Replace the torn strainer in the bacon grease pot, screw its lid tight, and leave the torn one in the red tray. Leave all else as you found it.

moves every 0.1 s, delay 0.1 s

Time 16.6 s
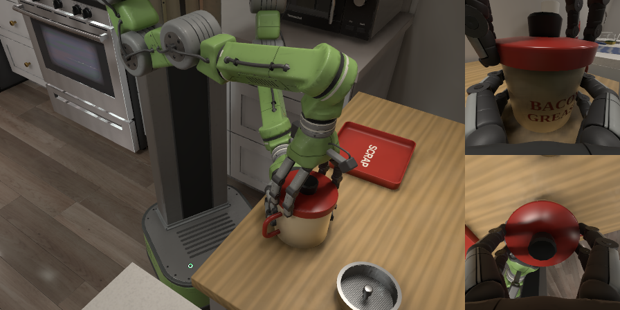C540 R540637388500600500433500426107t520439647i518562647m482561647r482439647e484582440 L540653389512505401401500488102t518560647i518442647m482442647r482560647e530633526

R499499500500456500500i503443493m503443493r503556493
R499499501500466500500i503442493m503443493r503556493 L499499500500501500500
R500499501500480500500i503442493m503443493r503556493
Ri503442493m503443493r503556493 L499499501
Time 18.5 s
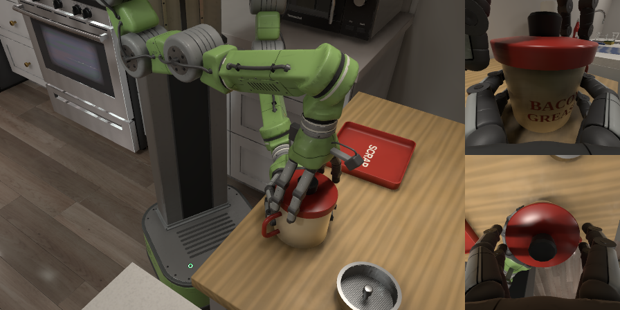C540 R540637387500600500423500436126t519427647i518572647m482574647r482426647e484589439 L540653389512505401401500488102t518560647i518442647m482442647r482560647e530634527

R499499500500555500500i500501500m500499500 L499499500500498500500
R499500501500554500500 L499499500500498500500
R499499501500554501500
R499499501500555501500e502504498 L499499501500498500500
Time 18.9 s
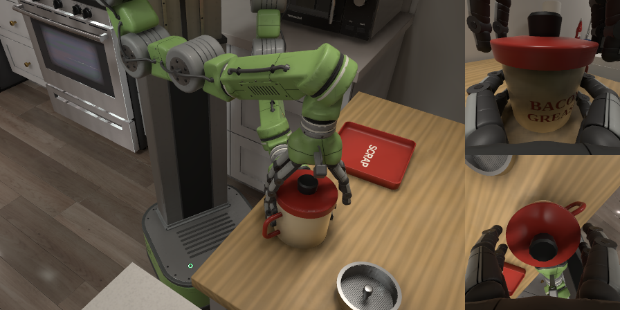C540 R540637387500600500401500514126t518427647i518573647m482573647r482427647e485594438 L540653389514505401401500486102t518560647i518442647m482442647r482560647e530632526

R499499501500555500500e501501499
R499500501500554500500e500499500 L499499501499498500500
R499500501500554500500 L499499500499498500500
R500499501500555500500e501502499 L499499500500498500500
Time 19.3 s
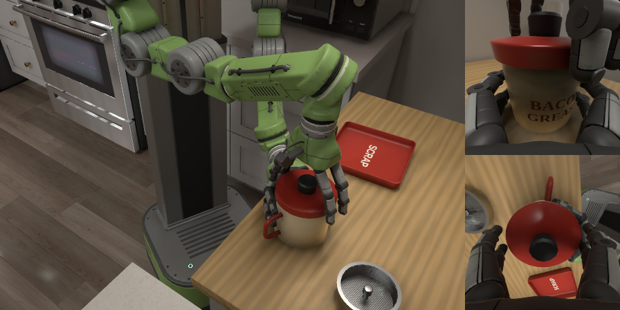C540 R540637387500600500443500582126t518427647i518573647m482573647r482427647e485596438 L540653389517505402401500483102t518560647i518442647m482442647r482560647e530631526

R499499501500555500500e501500500 L499499501500498500500
R499499501500554500500e500499500 L499499501500498500500
R499500501500554500500e501499500 L499499501500498500500e500499498
R499500501500555500500 L499499501500498500500
